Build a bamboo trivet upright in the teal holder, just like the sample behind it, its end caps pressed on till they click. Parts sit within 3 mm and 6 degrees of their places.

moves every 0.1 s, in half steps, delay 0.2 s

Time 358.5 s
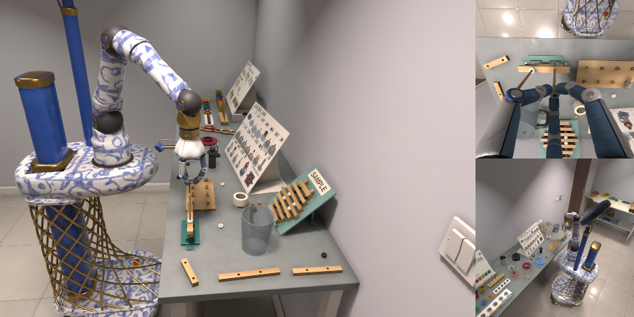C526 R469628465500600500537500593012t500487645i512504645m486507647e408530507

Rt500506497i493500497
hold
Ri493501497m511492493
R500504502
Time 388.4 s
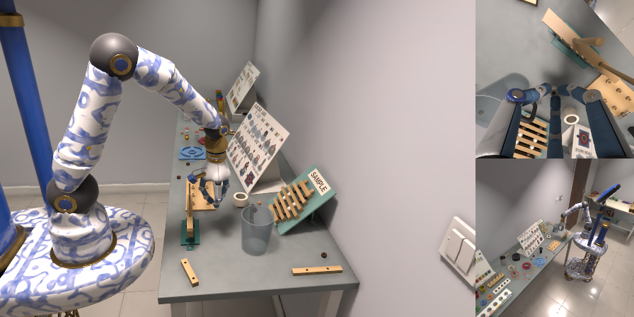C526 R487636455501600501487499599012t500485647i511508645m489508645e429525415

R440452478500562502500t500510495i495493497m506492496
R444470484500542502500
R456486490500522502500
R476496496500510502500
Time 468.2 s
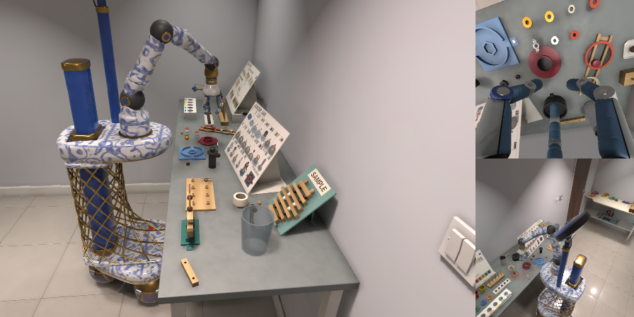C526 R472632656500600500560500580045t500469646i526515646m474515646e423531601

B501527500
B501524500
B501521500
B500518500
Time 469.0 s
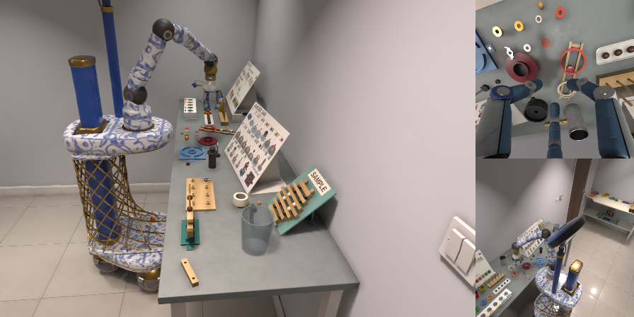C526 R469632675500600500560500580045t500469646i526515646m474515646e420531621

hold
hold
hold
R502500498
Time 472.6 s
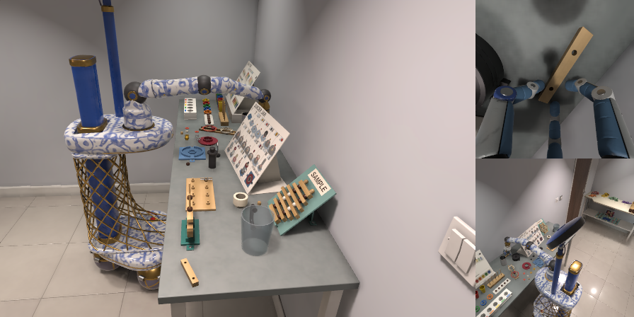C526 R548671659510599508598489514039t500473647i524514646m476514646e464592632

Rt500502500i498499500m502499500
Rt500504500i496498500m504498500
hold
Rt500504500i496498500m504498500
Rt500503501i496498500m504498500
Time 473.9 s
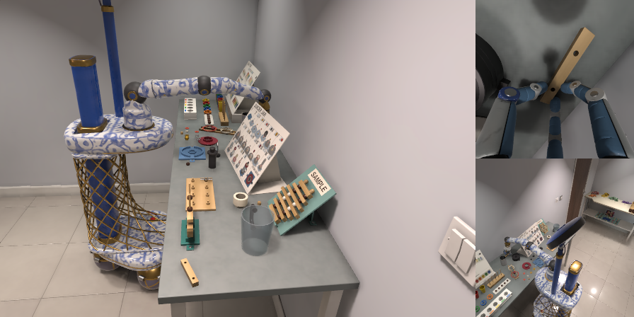C526 R548671659510599508598489514023t500478646i517510647m485509647e464592632

Rt500506498i490494495m507495495
Rt500508497i488492494m510493493
Ri492493495m508493495
Ri498495498m504493497
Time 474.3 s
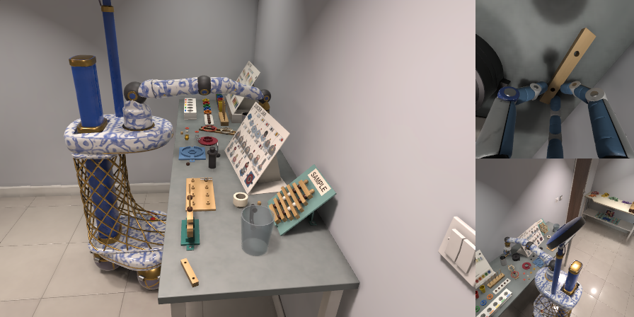C526 R548671659510599508598489514019t500478646i514509646m488509646e464592632

Ri496495498m505494497
hold
R500500500
R498484498
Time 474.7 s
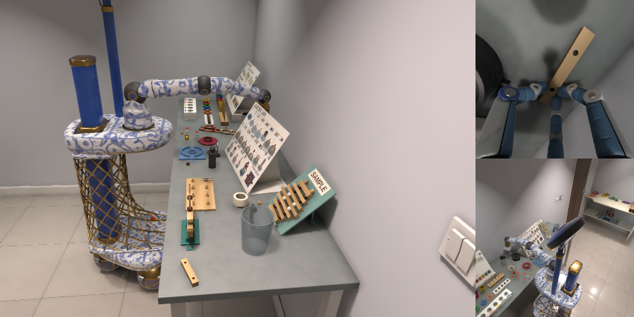C526 R548671659510599508598489514014t500478646i509508643m492508644e464592632

R496460496
R490426492
R480402488
R464384484e472406462
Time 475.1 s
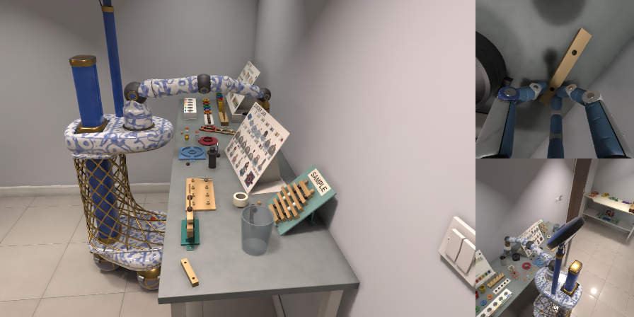C526 R548668659510599508598489514012t500478646i508507643m494508644e464589631

R446382478500500502500e458396454
R422396470
R400414462498500504500
R390434450
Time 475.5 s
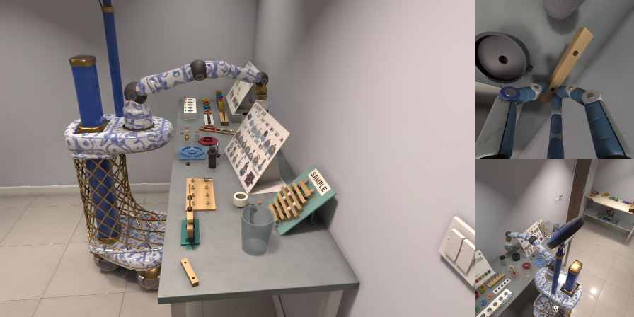C526 R541645655511599508598488514011t500479646i508507644m494507643e457570624

R388448436496500506500
R398464418496500508500
R410476400496500508500
R428488384496500508500
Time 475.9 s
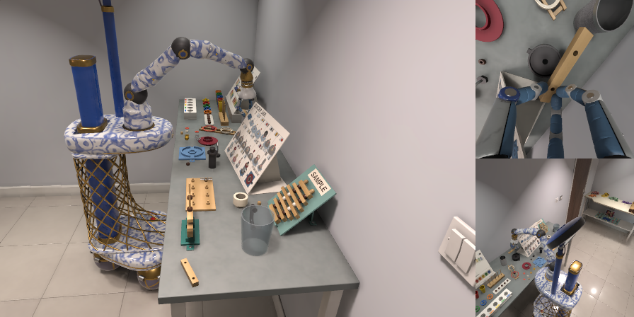C526 R519630646510599507598489514011t500479646i508507644m494507643e439546614

R444498374496500510500e452480456
R457508368496500508500e468494452
R465514364496500508500
R469514366496500506500
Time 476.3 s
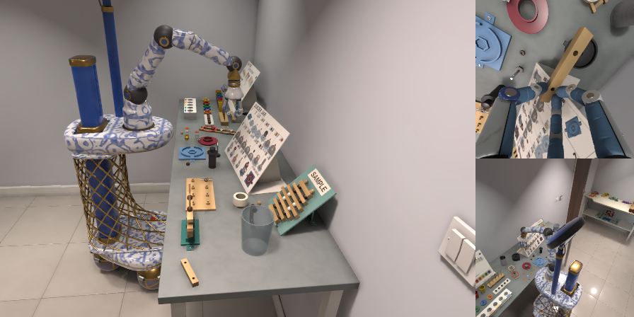C526 R503627623506600504599494514011t500479646i508507644m494507643e424536607

R473514366496500506500
R475514368496502504500
R478512378496502504500
R484510404
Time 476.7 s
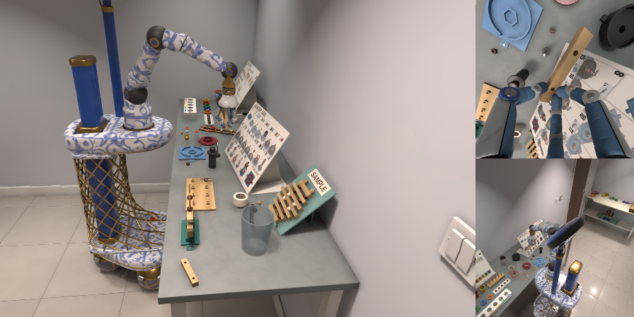C526 R496630594501600502599498515011t500479646i508507644m494507643e419537597

R490506436
R496502468e494508482
R498500490
hold
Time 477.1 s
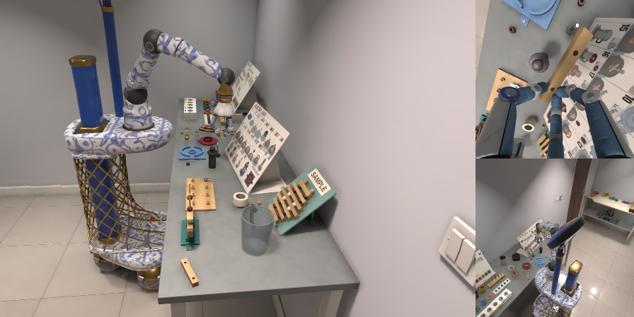C526 R492632573500600501599500514011t500479646i508507644m494507643e417540589

hold
hold
hold
B500499500
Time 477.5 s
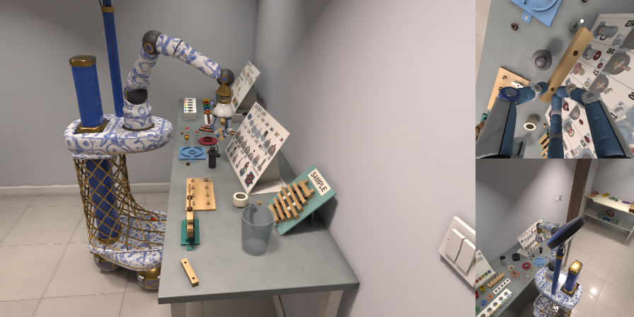C526 R492632573500600500599500514011t500479646i508507644m494507643e417540589

B499495500
B499489500
B498482500
B497476500
B496471500
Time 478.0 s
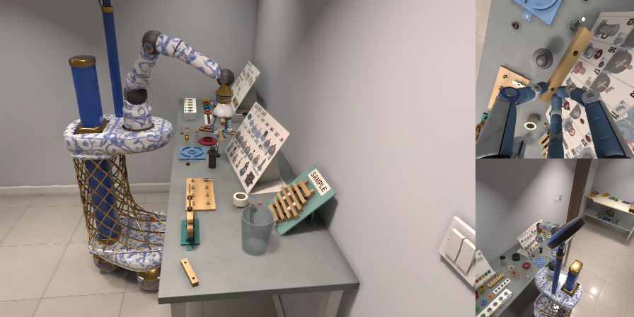C526 R492632570500600500599500514011t500479646i508507644m494507643e417540585

B496466501
B496462501
B495457500
B494454500
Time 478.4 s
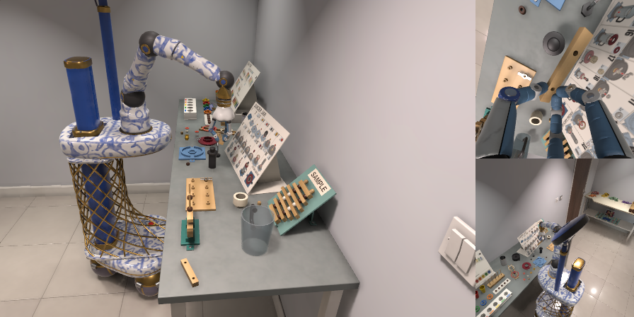C526 R492632557500600500599500514011t500479646i508507644m494507643e417540571

B494451500
B494449500
B494447500
B494447501
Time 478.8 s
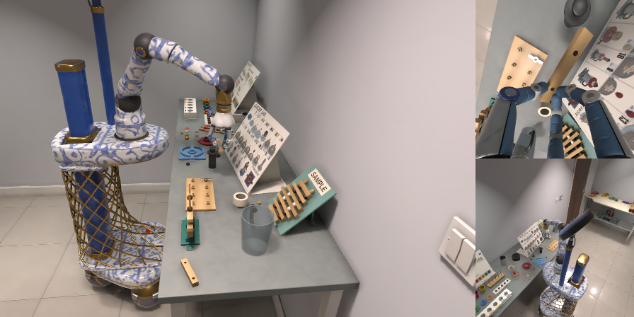C526 R492632540500600500599500514011t500479646i508507644m494507643e417540556

B494447501
B494447501
B494449500
B494451500
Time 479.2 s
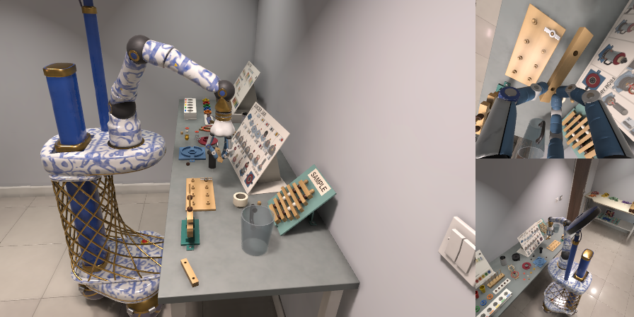C526 R493632515500600500599500514011t500479646i508507644m494507643e418540528

B494454500
B495457500
B496461500
B496465501
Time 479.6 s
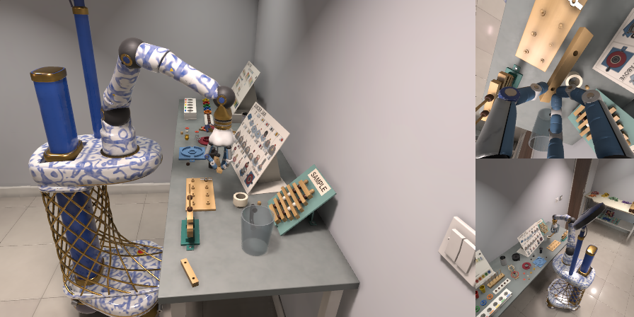C526 R493632494500600500599500514011t500479646i508507644m494507643e418540509

B496471501
B497477500
B498482500
B499488500
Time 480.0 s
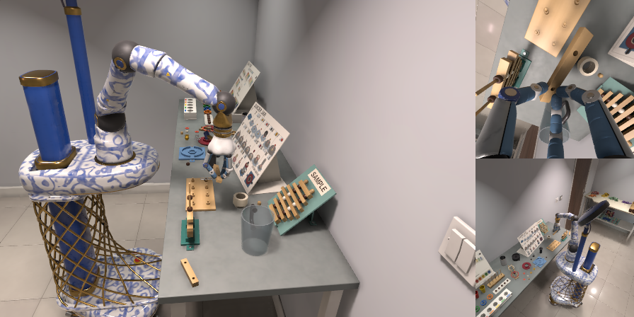C526 R493632482500600500599500514011t500479646i508507644m494507643e418540498

B499494500
hold
hold
hold
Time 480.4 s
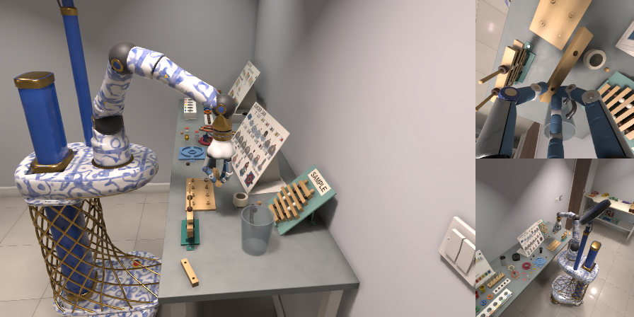C526 R493632476500600500599500514011t500479646i508507644m494507643e418540492

hold
R490492484
R478484466502500500500
R460472438506500502500
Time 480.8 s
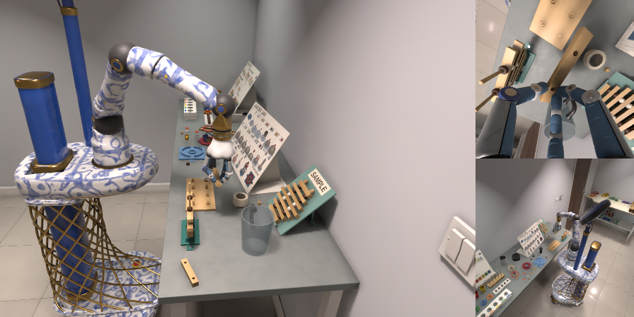C526 R493632476500600500599500514011t500479646i508507644m494507643e418540492

R446464418508500502500
R440460408508500502500
R442460410506500502500
R454468430504500502500
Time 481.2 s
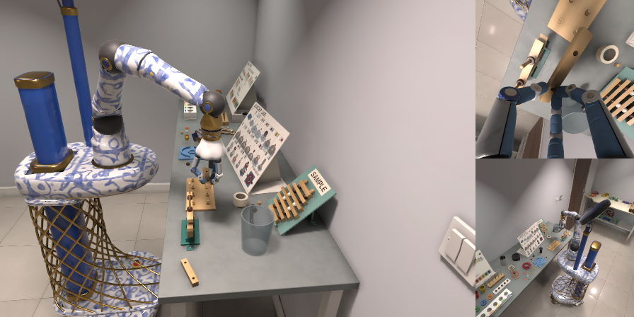C526 R482625460499600505599500514011t500479646i508507644m494507643e410539488

R468480452
R484490476
R496496492500500500500
hold
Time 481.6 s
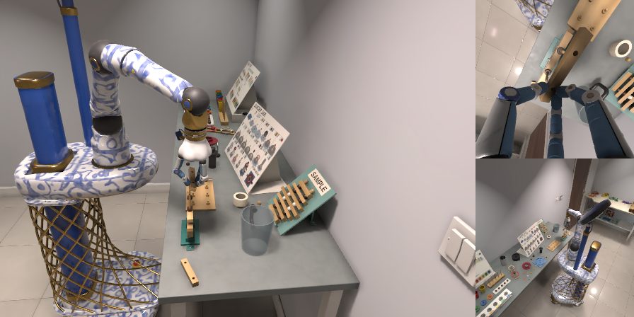C526 R475620449499600507599500514011t500479646i508507644m494507643e407540486

hold
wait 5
R498502500500500496500
R498502500500500490500
R496500500502502488500
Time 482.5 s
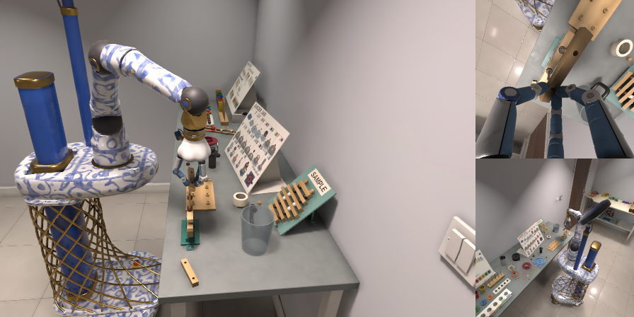C526 R475620449499600507599500515011t500479646i508507644m494507643e406539486

R496500498502502486500
R498500498502500486500
R496502498502500486500e472494498
R496502498502500486500
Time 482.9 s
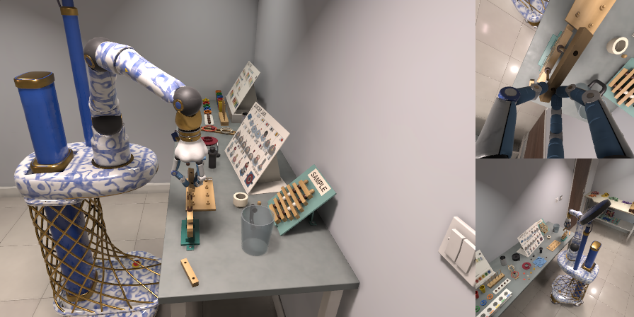C526 R474620449507599508599492514011t500479646i508507644m494507643e402538486

R496500498502502484500
R496500500504502484500
R496502500504500486500
R496502500502500486500
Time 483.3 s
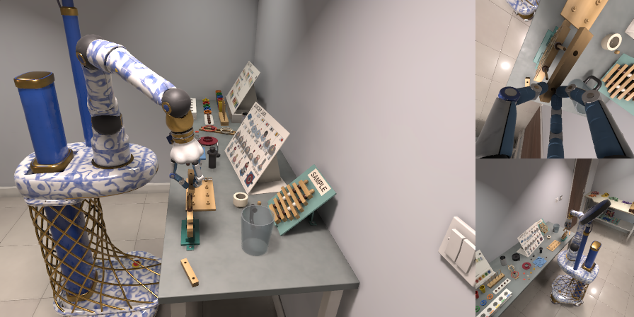C526 R474620448518598508597481513011t500479646i508507644m494507643e397536487

R498502500502500486500
R496500498502500486500
R498502498502500488500
R498500500
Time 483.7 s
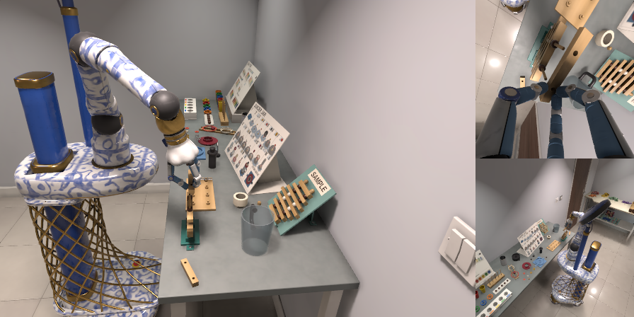C526 R473621448529595510595470512011t500479646i508507644m494507643e391535487

hold
hold
hold
R496514498
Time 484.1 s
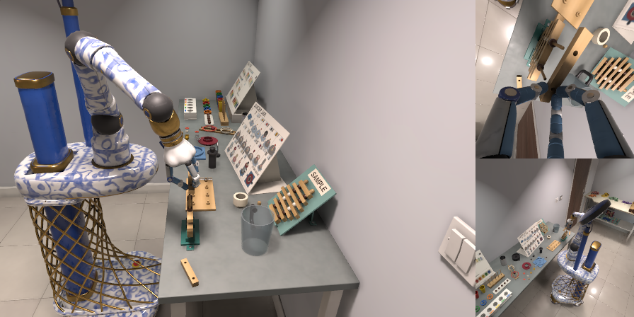C526 R473621448533594511593466512011t500479646i508507644m494507643e390535487

R492526496500502502500
R492528496
R496520500500500502500
R498512500
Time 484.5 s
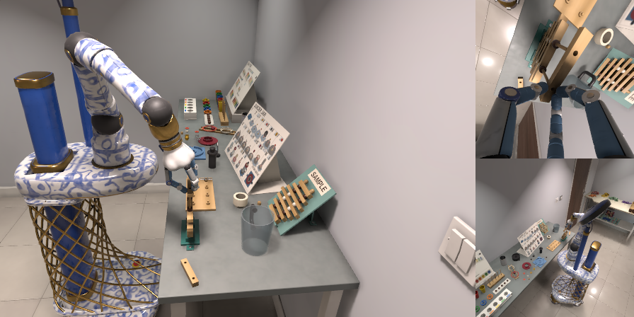C526 R472624448532594511594467511011t500479646i508507644m494507643e390535486

R500504500
hold
hold
hold
R500512500
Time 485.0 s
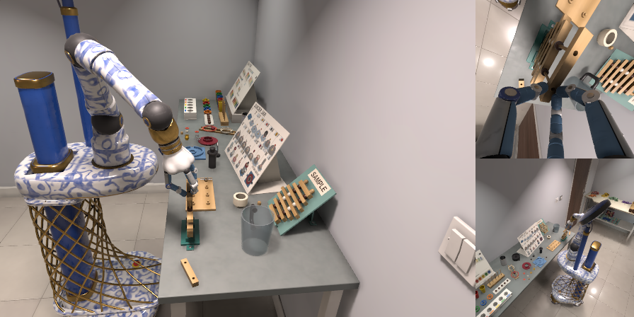C526 R472626448532594511594467511011t500479646i508507644m494507643e391536485

R500526500
R500536500
R500538500
R500534500
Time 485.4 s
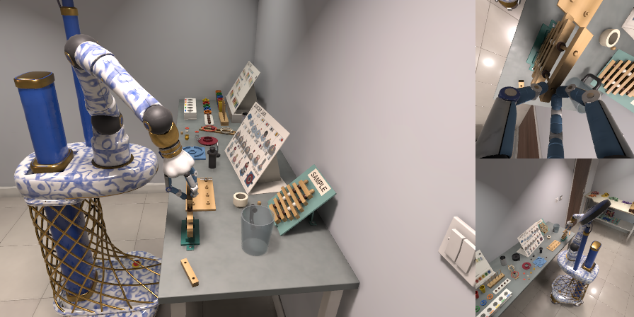C526 R472630448532594511594467511011t500479646i508507644m494507643e391537484

R500530500t500508497
R500518500t500504498i501498499m498497499
Rt500497500i510503502m488503502
Rt500492501i516507503m482507503
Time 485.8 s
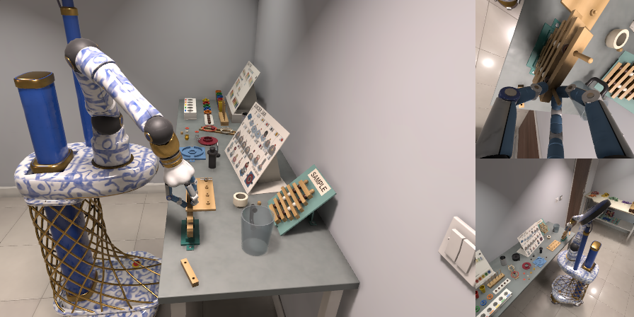C526 R472637448531594511594467511011t500479646i508507644m494507643e392539482

Rt500492501i517507503m481508503
Ri511506502m488506502
Ri505502500
Ri501501500m499500500
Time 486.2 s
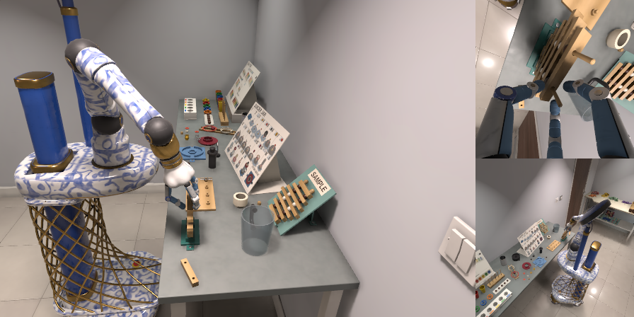C526 R472637448532594511594467511037t500472646i523513647m478513646e392539481

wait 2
R500482500
R500458500
R500430502
R500412504e486476530
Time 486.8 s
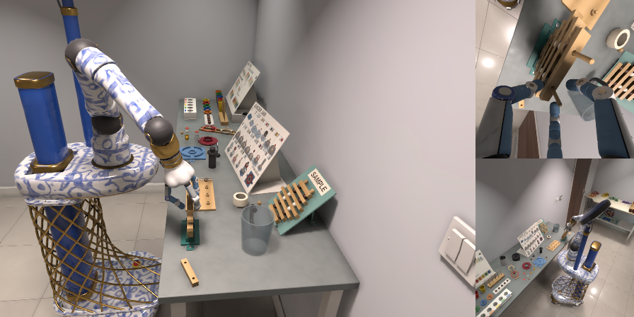C526 R472635448532594511594467511042t500471647i525515647m475514647e392538483

R496416518e484474536
R494434536498494502500t500503500i497498500m502499500
R490456564494480504500t500502499i497498499m503498499
R486472588488468506500t500506498i492495497m507496497
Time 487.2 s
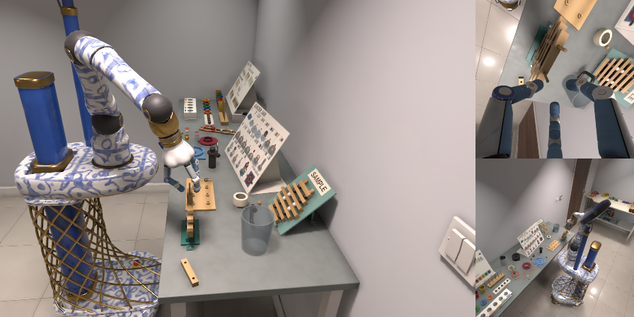C526 R472620449532594510594467511042t500471647i525515647m475514647e389533489

R482494608486460508500t500501500i499499500m501500500
R480510622486458508500t500503500i496498499m503498499
R480524626488460508500t500499502i502501502m498501502
R480532624490462508500t500501500i498499500m501499500
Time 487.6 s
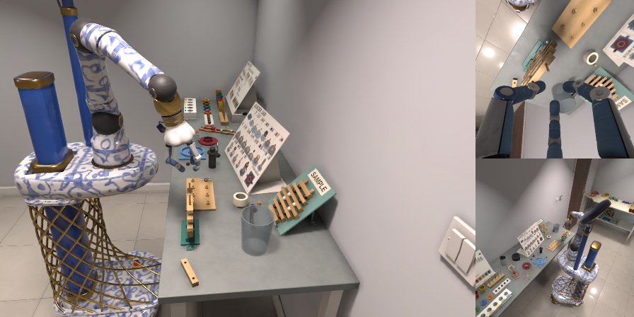C526 R469614469525596508589474536032t500475646i520512645m479512645e388525509

R480538622492466508500t500499501i502501501m499501501
R482540620492468508500
R482542620494470506500e504498586
R480544620494472506500e500502578
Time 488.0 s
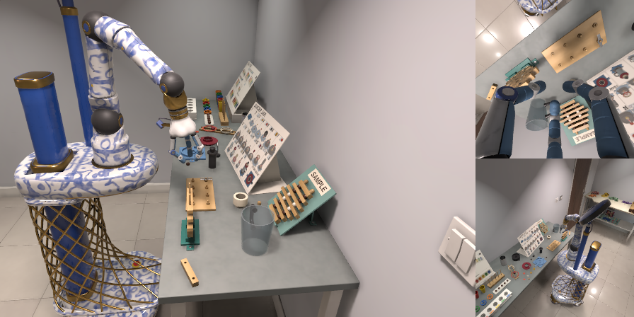C526 R465621495518598506578482560033t500475647i520512646m479512646e390522529

R480546618496472506500e498504556
R482546618496472506500e496502532
R482548616496474506500e502500508
R482550616496474506500e512504516
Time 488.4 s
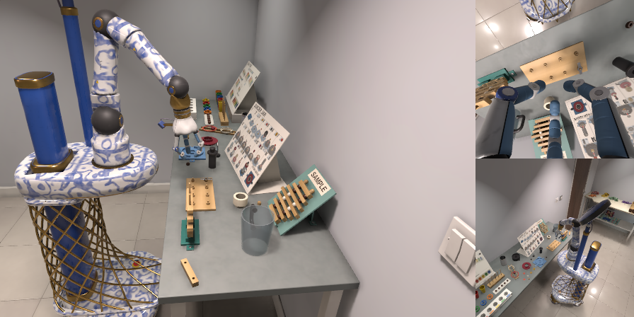C526 R461629518514599504566488574034t500474647i521512647m478513646e390522540

R482550616498472506500e522512552
R484554618498470508500e524520578
R484556616498468508500e526526584
R484556612498468508500
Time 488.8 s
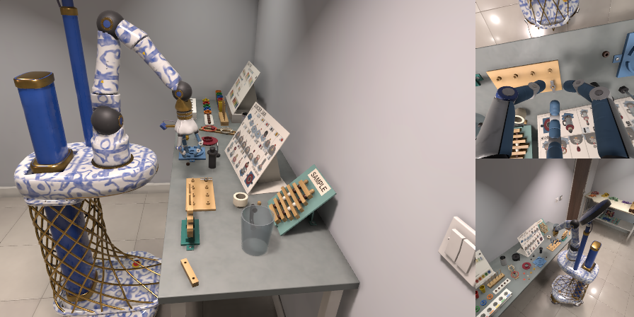C526 R458640542509600502551494586034t500474647i522512647m478513646e392523548

R484558608500468508500
R486558598500472508500
R490546572502482506500
R494532548504492502500
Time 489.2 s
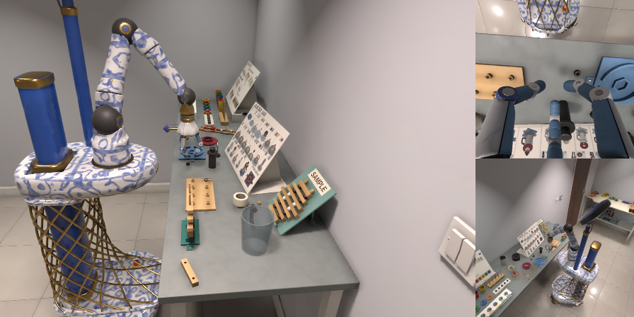C526 R454652566502600499530500595034t500474647i522512647m478513646e397530567

R500516524
hold
hold
hold
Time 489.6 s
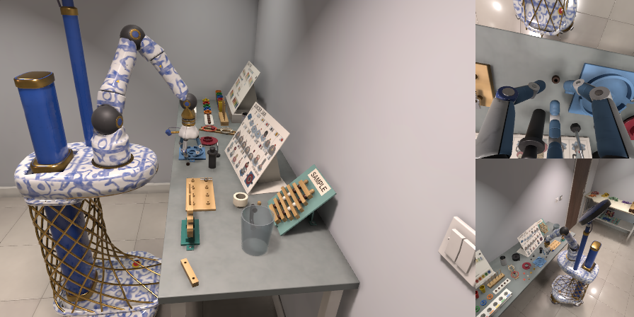C526 R452660577500600500522500598034t500474647i522512647m478513646e400535575

R500512502t500503500i498499500m502499500e498514520
R498526504t500504499i497498499m503498499e500526536
R498536506t500507497i492496497m507496497e504530540
R498536502t500502500i499499500m500499500e508528536
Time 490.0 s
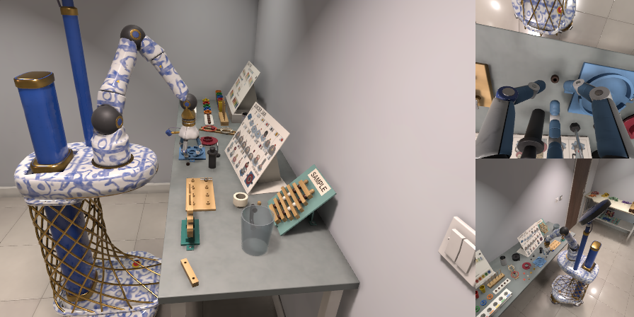C526 R452661577500600500522500598032t500476647i521512647m479512646e400538579

R500530500t500499501m499500501e510524530
R500524500e508520522
R500522500e506518518
R498520500e506518516
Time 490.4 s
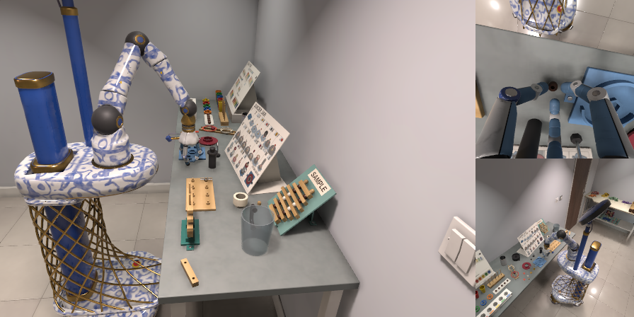C526 R452668578500600500522500598027t500478647i518510646m481511646e402543586

R498514500500498500500
Rt500504501i497498501m503498501
hold
hold
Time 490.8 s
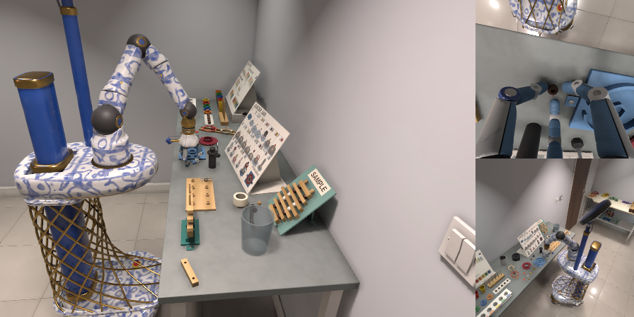C526 R452670578500600500521500598028t500478646i519511646m480511646e402545587

Rt500506500i496497500m504498500
Ri496497500m504497500
Rt500506499i496497500
Rt500506499i496498500m504498500
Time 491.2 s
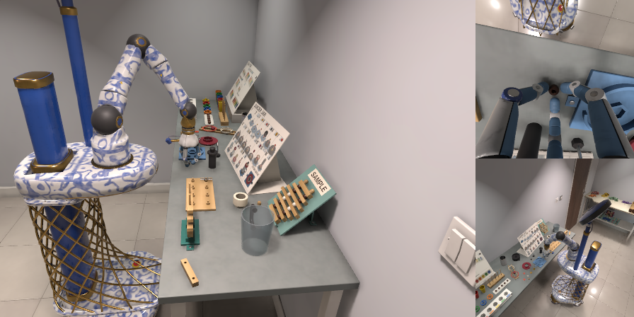C526 R452670577500600499521501598020t500481647i515509646m485509646e402545587

Rt500501500i500500501m504498501
R500514504t500503499i497499499m503499499
Rt500506497i493496496m507497496
Rt500509496i489495494m510495494
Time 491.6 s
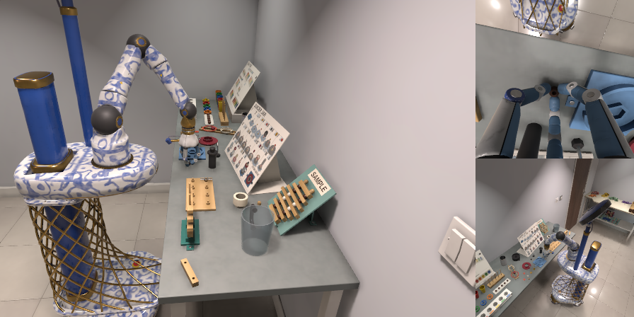C526 R452670578500600500521500598014t500484647i513507646m487507646e402545587

hold
Ri491495495
hold
hold
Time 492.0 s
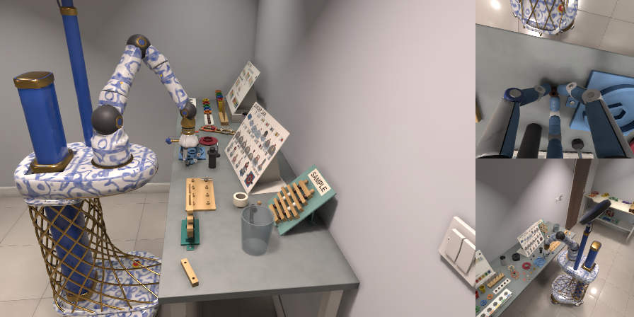C526 R452670577500600499521501598012t500485646i511507645m488507645e402545587

R500492504
R502470502
R504438486
R506416464
